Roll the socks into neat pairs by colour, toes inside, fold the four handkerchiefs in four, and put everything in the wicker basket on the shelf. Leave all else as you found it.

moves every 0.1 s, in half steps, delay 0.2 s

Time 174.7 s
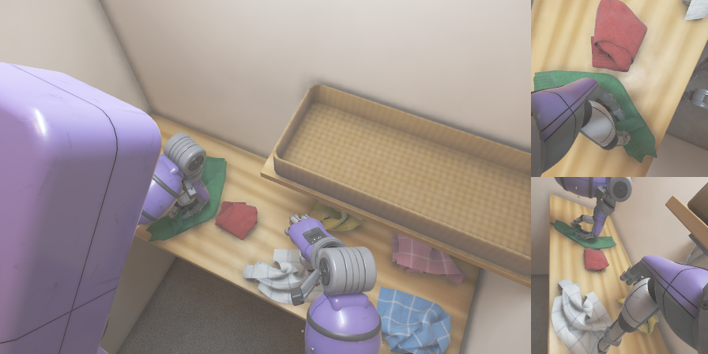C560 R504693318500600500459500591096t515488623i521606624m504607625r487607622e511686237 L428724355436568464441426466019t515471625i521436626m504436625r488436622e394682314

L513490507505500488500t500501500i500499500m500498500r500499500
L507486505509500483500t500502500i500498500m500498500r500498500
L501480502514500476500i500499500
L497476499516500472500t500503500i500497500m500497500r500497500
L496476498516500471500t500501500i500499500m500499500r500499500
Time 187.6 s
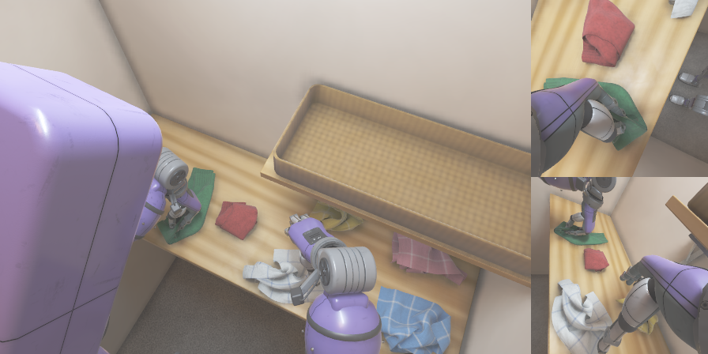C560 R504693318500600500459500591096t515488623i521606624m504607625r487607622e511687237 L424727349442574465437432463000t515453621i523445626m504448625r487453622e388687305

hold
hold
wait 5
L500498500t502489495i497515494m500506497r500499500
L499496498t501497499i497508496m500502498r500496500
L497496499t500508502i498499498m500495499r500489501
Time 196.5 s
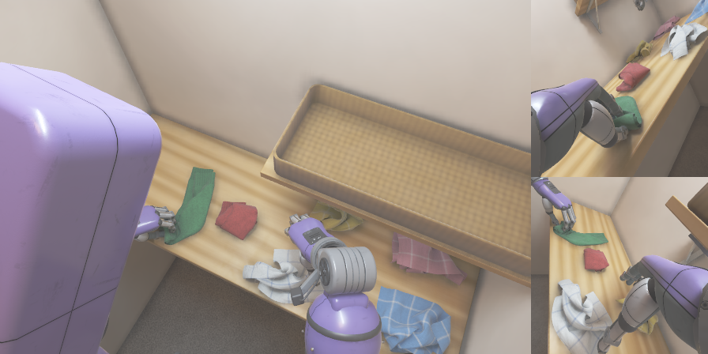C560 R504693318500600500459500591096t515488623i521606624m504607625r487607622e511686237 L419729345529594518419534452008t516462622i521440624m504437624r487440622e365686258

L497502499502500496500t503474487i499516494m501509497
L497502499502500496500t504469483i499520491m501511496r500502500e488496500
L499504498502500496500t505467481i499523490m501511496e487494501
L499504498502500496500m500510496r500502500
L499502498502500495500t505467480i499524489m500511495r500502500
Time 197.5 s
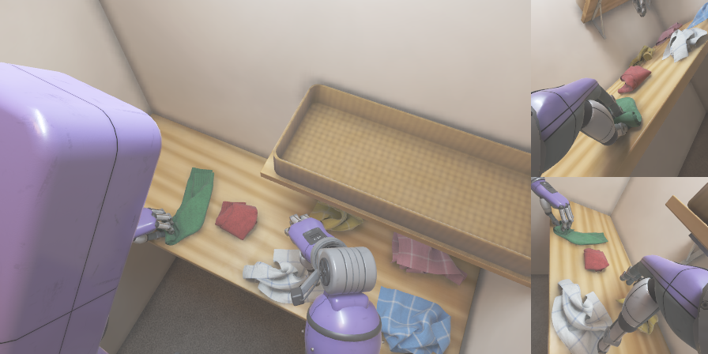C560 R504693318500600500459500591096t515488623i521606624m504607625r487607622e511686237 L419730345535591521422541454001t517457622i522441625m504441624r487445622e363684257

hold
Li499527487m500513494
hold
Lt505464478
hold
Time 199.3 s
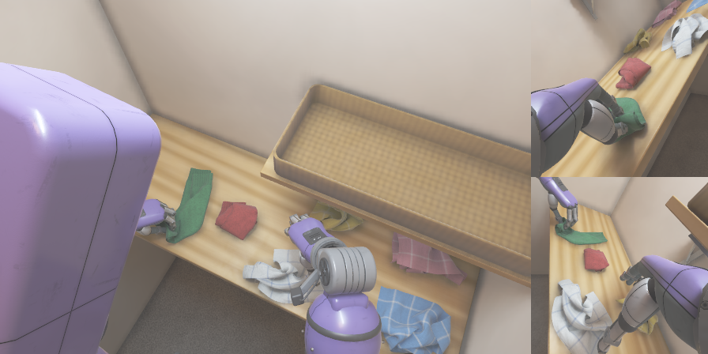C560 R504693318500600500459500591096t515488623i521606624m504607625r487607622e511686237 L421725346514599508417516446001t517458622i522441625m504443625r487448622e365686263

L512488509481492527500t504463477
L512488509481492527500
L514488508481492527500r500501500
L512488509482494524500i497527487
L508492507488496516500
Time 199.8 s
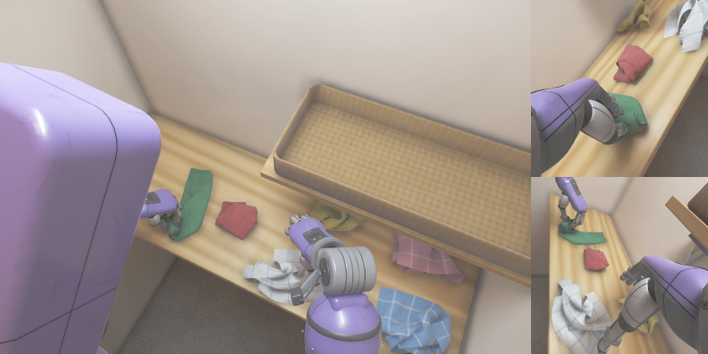C560 R504693318500600500459500591096t515488623i521606624m504607625r487607622e511686237 L423721348488599490421485440001t517458623i522442625m505443625r487448622e373690279

hold
hold
Li497527487
hold
L501500502498500501500e510502501
L504500502490496510500t505461476
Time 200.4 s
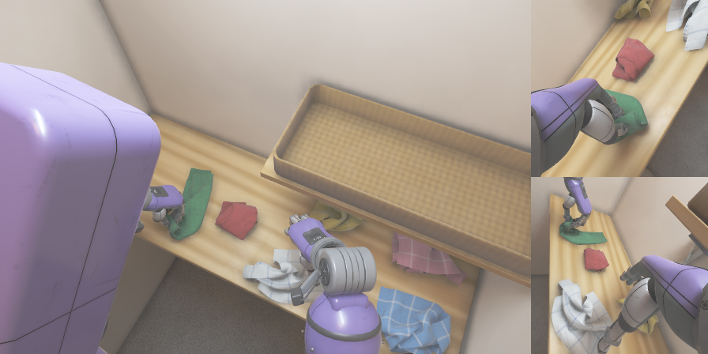C560 R504693318500600500459500591096t515488623i521606624m504607625r487607622e511686237 L424720349481597485424476440001t517458623i522442626m505444625r487449622e375690285

L506502506482492522500
L507502508476492527500m499513494
L508502509476490527500i498528486r500501500
L507502508476490527500
L507502508476490527500
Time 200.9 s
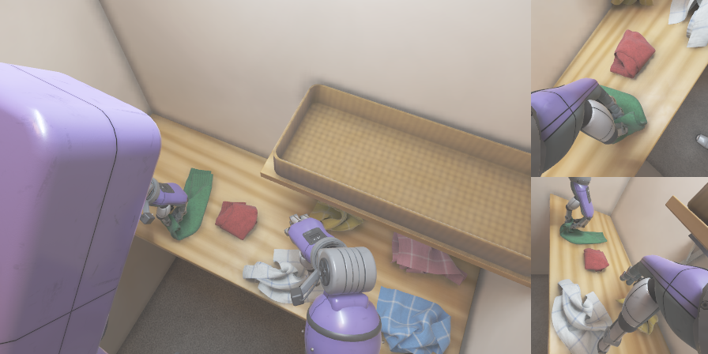C560 R504693318500600500459500591096t515488623i521606624m504607625r487607622e511686237 L424720349469591472431458441000t517458623i521442626m504444625r487449622e383690295

L509504508481490522500e529486550
L511506512484490516500e515484547
L509508511485492513500e514484540
L510508513486492512500e515484540
L511510512486490512500e508480543
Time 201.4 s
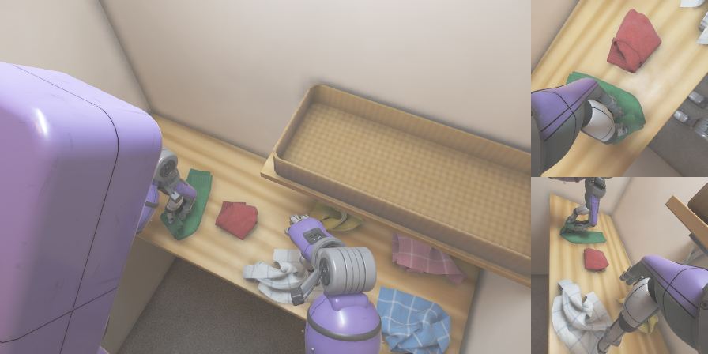C560 R504693318500600500459500591096t515488623i521606624m504607625r487607622e511686237 L426721351457578455446437444000t516459623i521442626m502445624r487450622e389687305

L510510513486490512500t505460475e502476545
L509508511492492509500e504480532
L509510511498494504500
L510510510500494500500
L510508510
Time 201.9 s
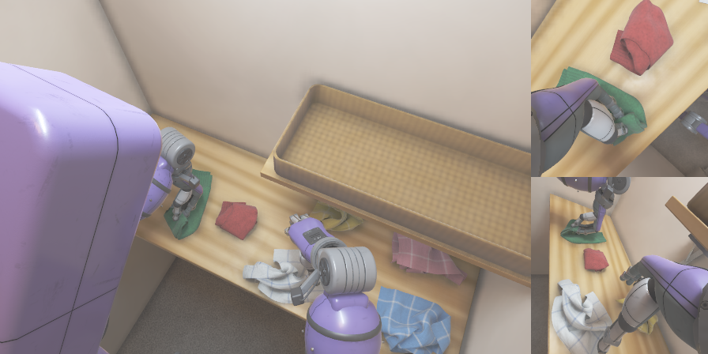C560 R504693318500600500459500591096t515488623i521606624m504607625r487607622e511686237 L428723353453567443457426448000t516459623i521443626m502446624r487450622e391682315

L509508511502496499500
L509508511502494499500
L510508510
L510508510500496500500
L507506508
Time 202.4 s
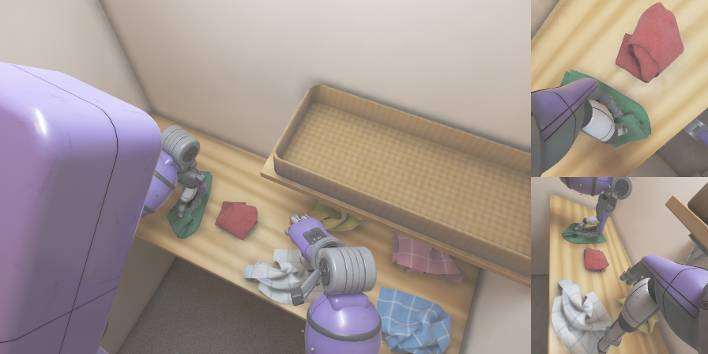C560 R504693318500600500459500591096t515488623i521606624m504607625r487607622e511686237 L431725356456567440460426446000t516459623i521443626m502446624r487450622e395681317

L502502503500498500500
hold
hold
L500500500509500492500t505463479i498526488m502511495
L499500498521500484500t502478490i499516493m502506497r500497500
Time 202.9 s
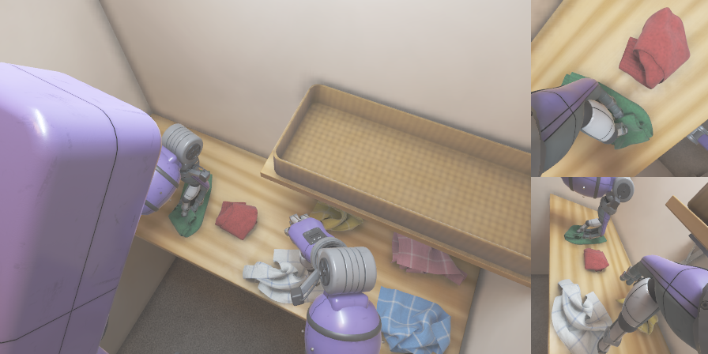C560 R504693318500600500459500591096t515488623i521606624m504607625r487607622e511686237 L432726357457567440461426445000t516459623i521442626m502445624r487450622e396680318

L496498498528500480500t499497499i500505498m502500500r500494500
L498498497527500483500t499505501i499500500m502497501r500493500
L499498498527500483500t498505501
L500500500526500481500t498505501i499500500m500497500r500496500
L499500498526500481500t499504500i500500499
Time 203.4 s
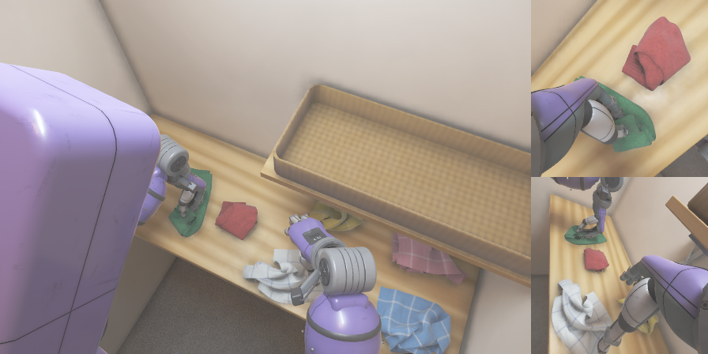C560 R504693318500600500459500591096t515488623i521606624m504607625r487607622e511686237 L432726358467582454452443433005t516462624i521442626m504443626r487444622e388684311

L497502499526500481500t499504500i500499499r500498500
L499502498526500481500t500504500i500498500m500499500r500498500
L499502498526500481500t500504500i500497501m500498500r500497500
L499502498526500481500
L499504498524500482500t500503500i500497500m500497500r500497500
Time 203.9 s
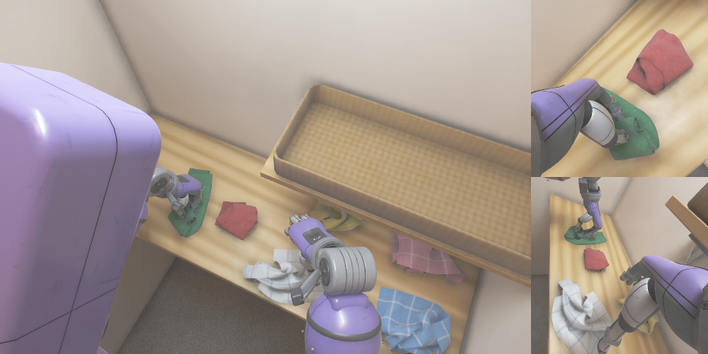C560 R504693318500600500459500591096t515488623i521606624m504607625r487607622e511686237 L433727358484596477444472422014t514469625i521440626m504440626r487439622e377688297

L500502500520500486500t500504500i500497500m500497500r500497500
L501500502511500491500t500503500
L503500505506500494500t501505499i500495500m500496500r500496500
L503502505505500497500t501503499i500497500m500498500r500498500
L503502505507500496500t501506499i500495500m500495500r500495500
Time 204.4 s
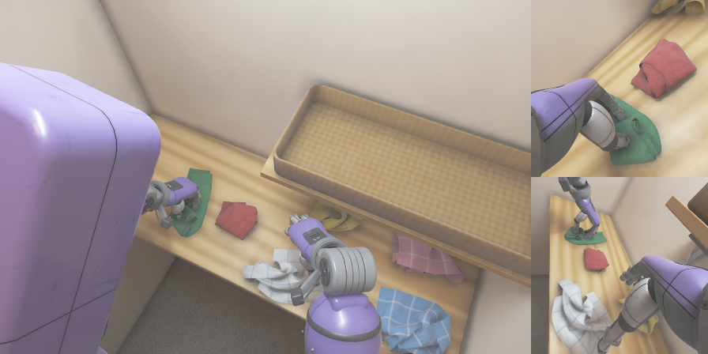C560 R504693318500600500459500591096t515488623i521606624m504607625r487607622e511686237 L433727359494599491442489419021t514473625i521437626m504436626r487436622e373689290

L505502504507500496500t500504500
L505500504506500494500t500506500i500494500m500494500r500494500
L505498504506500494500i500496500
L502490503508500493500t500504500i500496500m500496500r500496500
L501480502509500495500t501503500i500497500m500497500r500497500
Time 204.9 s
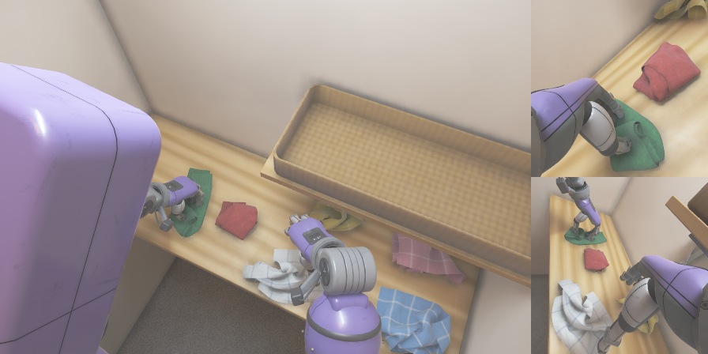C560 R504693318500600500459500591096t515488623i521606624m504607625r487607622e511686237 L434727361498600496441496419036t515481624i521430626m504430626r487429622e372689288

L501474502510498494500
L500474500509498492500t500500501i500497500m500497500r500497500
L494476490513498490500t500498501
L485476478515498489500t500499501i500498500m500498500
L481476470515498489500
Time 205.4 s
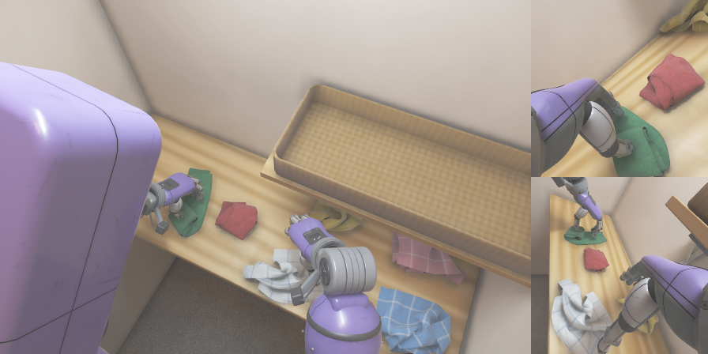C560 R504693318500600500459500591096t515488623i521606624m504607625r487607622e511686237 L434721361505600506442507419044t515484624i521425626m504425626r487424622e370689283

L481476470515498489500t500501500i500498500m500498500r500498500
L481478470516496488500
L483480470516496488500
L489486481
hold
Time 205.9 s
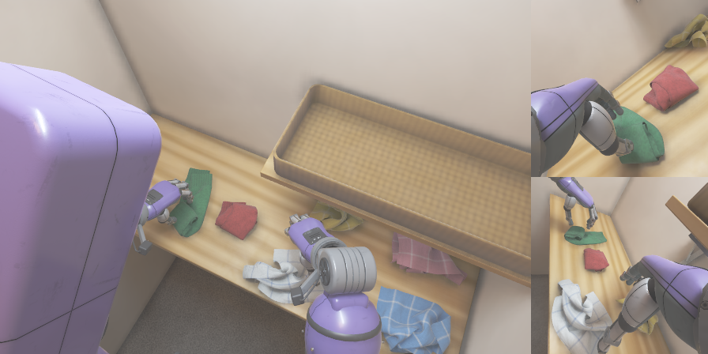C560 R504693318500600500459500591096t515488623i521606624m504607625r487607622e511686237 L430716354513597519446523419046t515484625i521423626m504422626r487422622e363687272

hold
hold
hold
hold
L497510495507506496500m500501500
L493518492511512491500t500499500i500501500r501501500
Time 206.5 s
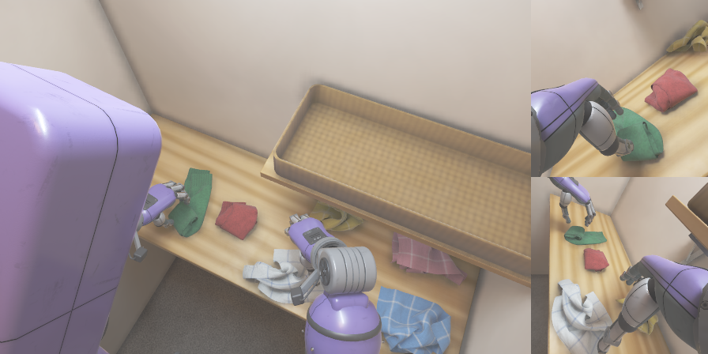C560 R504693318500600500459500591096t515488623i521606624m504607625r487607622e511686237 L429714353515597521447526420046t515484625i521422626m504422626r487422622e362686267

L491524489515516489500
L492520491514516488500t500498500i500502500m500501500
L491522489514518488500t500499500i500501500r500501500
L492522491514516488500
L493524492511512491500
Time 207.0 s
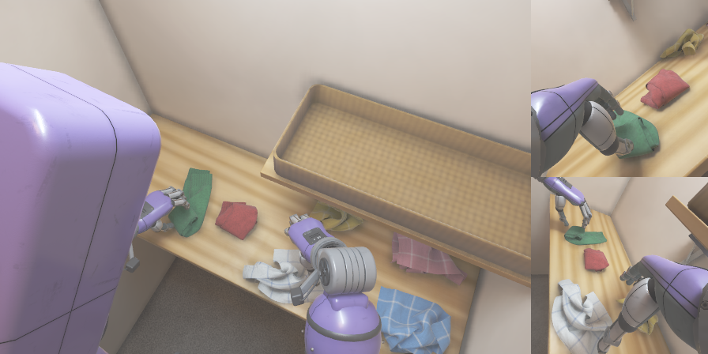C560 R504693318500600500459500591096t515488623i521606624m504607625r487607622e511686237 L428719351525592529441538429044t515483625i521424626m504423626r488423622e351679265

L495524496506506494500
L497522499504504495500
L499524498504502495500
L499524498504502495500
L496522498504502495500t500499500i500502500m500501500r500502500
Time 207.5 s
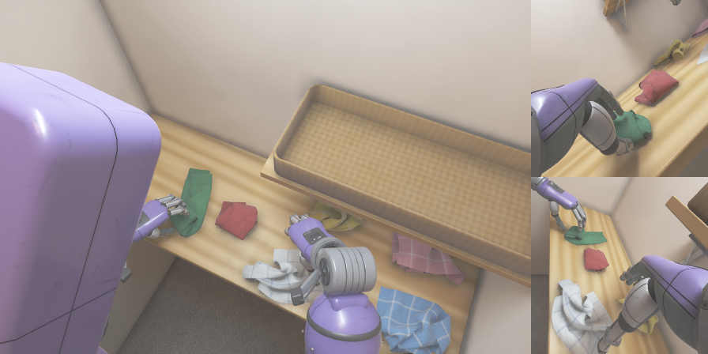C560 R504693318500600500459500591096t515488623i521606624m504607625r487607622e511686237 L427724350533588533438547437043t515482625i521424626m504424626r488423622e345676268

L497514499t500495499i500504499m500502499r500507500
L500512500t500489498i500508499m500504499r500507500
Lt501481495i500513497m500507498r500506500
Lt502471490i500518495m500510497r500503500
L503502501t504466485i499521493m501513497r500504500
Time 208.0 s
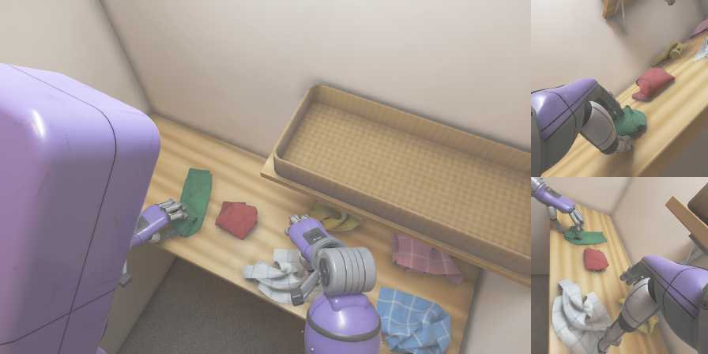C560 R504693318500600500459500591096t515488623i521606624m504607625r487607622e511686237 L427728350536587535438550439030t516474623i521430625m504426625r488430622e345676269

Lt502481492i499513496r500505500
Lt501491498i500510498m500505500r500505500
L501502502t500498501i500508499m500502501r500505500
L501502502500502500500t500505503i500504500m500500501r500505500
L501502502t499507503i500503500m500501501r500505500
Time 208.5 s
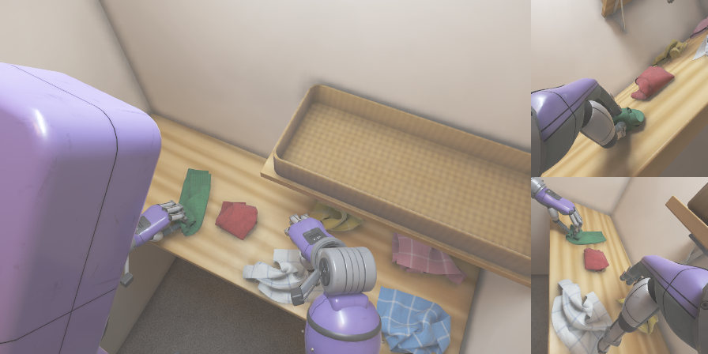C560 R504693318500600500459500591096t515488623i521606624m504607625r487607622e511686237 L427729350536587535439550439003t517456619i521438624m504437623r488436622e345676269

L501502502t499506502i500502500
L501504502t499506502i500499501m500500501r500499500
Lt499507502i500497501m500499501r500496500
Lt499507502i500496501m500498501r500495500
Lt500503501i500499500m500501500r500499500
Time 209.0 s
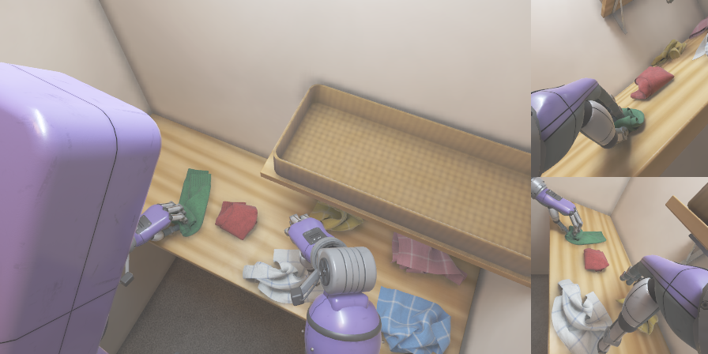C560 R504693318500600500459500591096t515488623i521606624m504607625r487607622e511686237 L428729350536586535438550440009t516464622i521440625m504438624r488441622e345676270

Lt500497499i500504499r500505500
L501504502t501490497i500508498m500503499
Lt502484495i500510497m500504498
Lt502482493i500511496m500505498
L500502500t503473487i499517493m500509497r500502499
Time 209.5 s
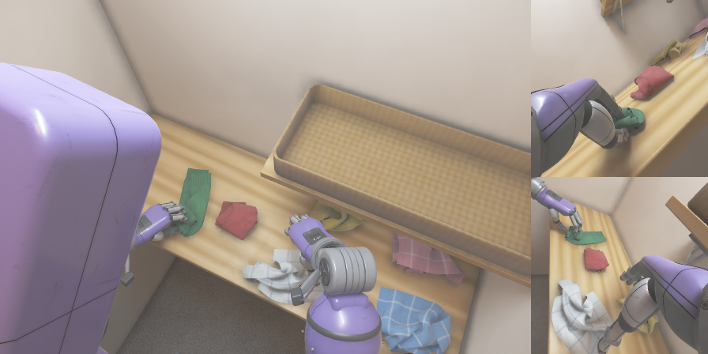C560 R504693318500600500459500591096t515488623i521606624m504607625r487607622e511686237 L428729350536586535438550440009t515464623i521440625m504438625r488441622e345676271

Lt504469483i499521491m500510496
L501504502t505466480i499523489m500511495
Li497524489m501511495r500502500
Lt505466479m501512495r500503500
L501504502i498525488
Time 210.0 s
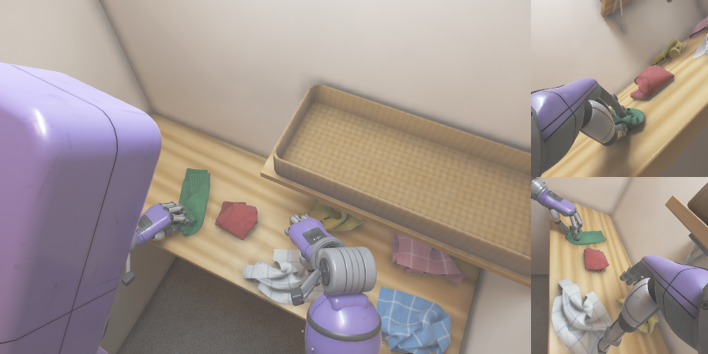C560 R504693318500600500459500591096t515488623i521606624m504607625r487607622e511686237 L428729351536586535438550440001t515457621i523441625m504441624r488443621e345676271

Li497526488m500513495
Lr500502500
Lt505466479r500502500
Lt506465479i497527488m501513495r500502500
L500504500r500502500
Li497527487m502513494
Lt506464478i497528487m502514494r500503500
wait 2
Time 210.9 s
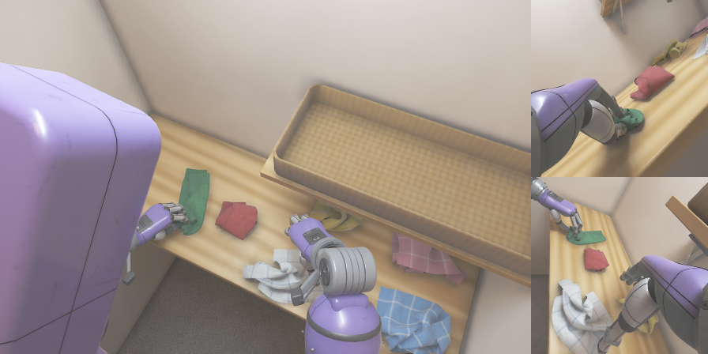C560 R504693318500600500459500591096t515488623i521606624m504607625r487607622e511686237 L428729351536586535438551440001t515457622i522442626m505442625r487447622e345676271

Lt506463477i497528486
Lm500514493
hold
hold
Lr500502499
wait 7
L502498503491496508500
L506490506483492514500
L508484509480488518500
L508480509481488520500
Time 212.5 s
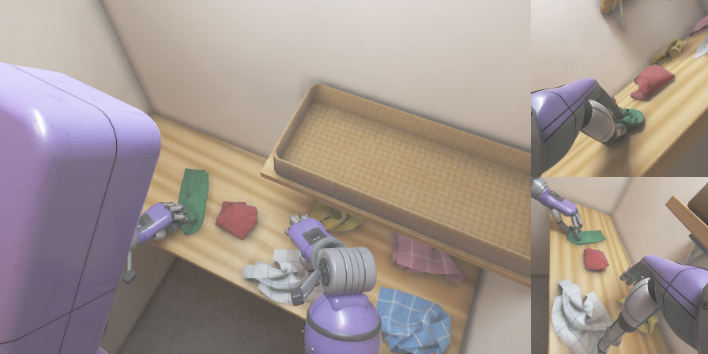C560 R504693318500600500459500591096t515488623i521606624m504607625r487607622e511686237 L429729351533588533438547437001t515458622i521442626m503443625r487448622e346677271

L508480509480490518500
L508480509480490518500t507462477
L508484514476488518500
L510486517472486520500i498529486e557528539
L512486516471484518500m502514493e558526550
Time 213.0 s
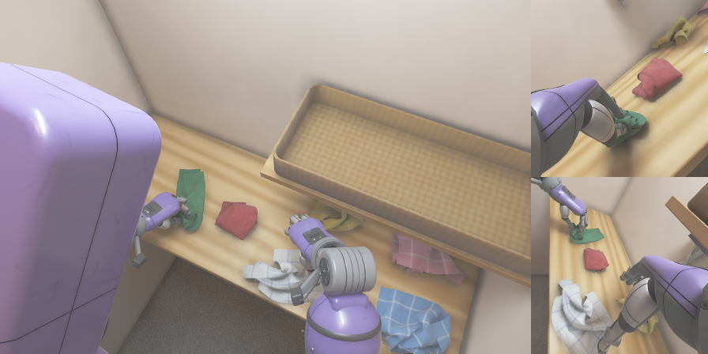C560 R504693318500600500459500591096t515488623i521606624m504607625r487607622e511686237 L430724353516597519438525425000t515458622i521442626m503443625r487449622e356683270

L512486516471484518500e558522557
L512488516470484519500t507462476
L512488516471486521500r500501500
L510490517471486521500
L510492517471484518500
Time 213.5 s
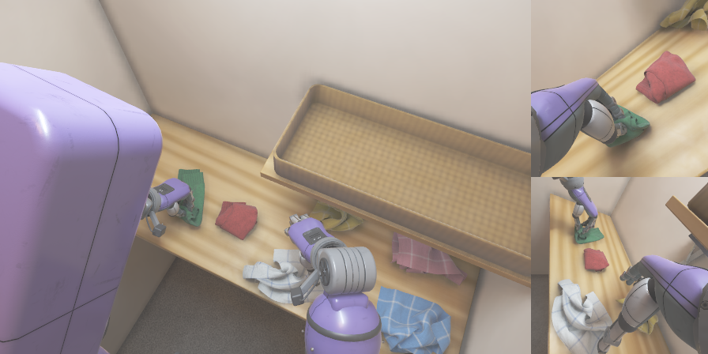C560 R504693318500600500459500591096t515488623i521606624m504607625r487607622e511687237 L432721357497600492449492414000t515458623i521442626m506443625r487449622e373689286

L509496520472484516500
L507502521470484512500
L507506521472484511500
L506506522472484511500
L506506522472486511500
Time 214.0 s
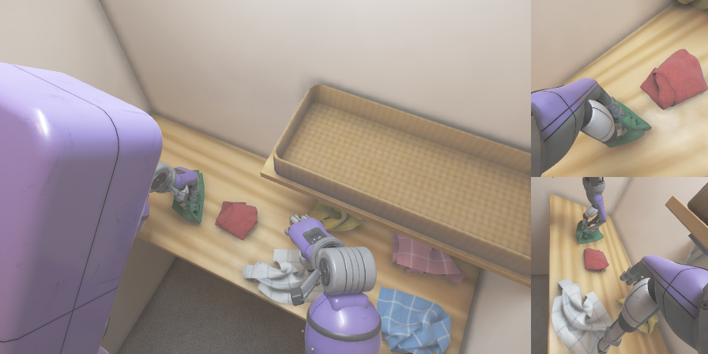C560 R504693318500600500459500591096t515488623i521606624m504607625r487607622e511687237 L434720360488594468462466414000t515458623i521442626m506443625r487450622e383689299

L507506524471486510500
L507508521474484510500e530474549
L506508519475484509500e521470553
L502510520479488507500e515474542
L501514518484490504500
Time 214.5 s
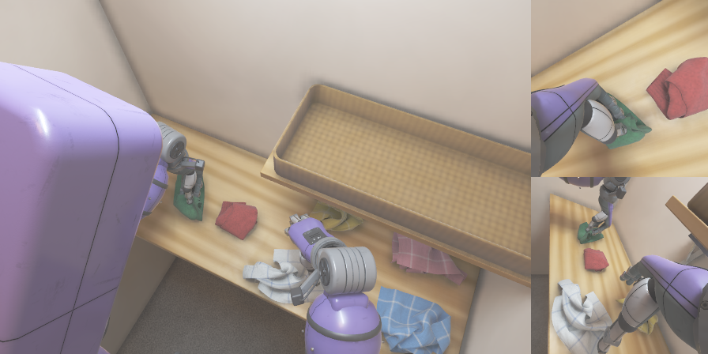C560 R504693318500600500459500591096t515488623i521606624m504607625r487607622e511687237 L436721365486582444478443421000t514458623i521443626m506443625r487450622e394684312

L502516515488490502500
L503514514489490501500
L502514515488490502500
L501514513488490502500e509480525
L500510509
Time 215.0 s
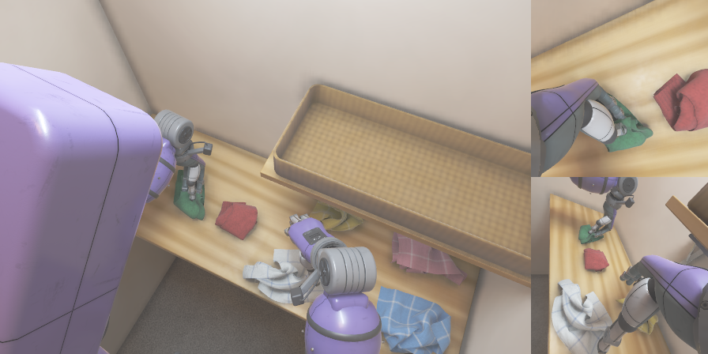C560 R504693318500600500459500591096t515488623i521606624m504607625r487607622e511687237 L436724368489573432487432428000t514458623i521443626m506443625r487450622e398678320

hold
hold
hold
hold
hold
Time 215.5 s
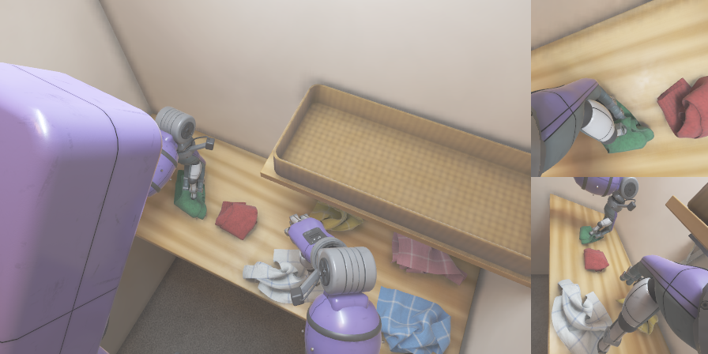C560 R504693318500600500459500591096t515488623i521606624m504607625r487607622e511687237 L436726370491570429490428431000t514458623i521443626m506443625r487450622e400676324

hold
L500500500
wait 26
L494500501502498499500
L489500501503496501500
L485502502504494500500
L487500501506496499500t507462477
L489500501512498498500t505470484i498522490m499512495r500499500
L496498500520498498500t502489496i499510496m498506498r500496500
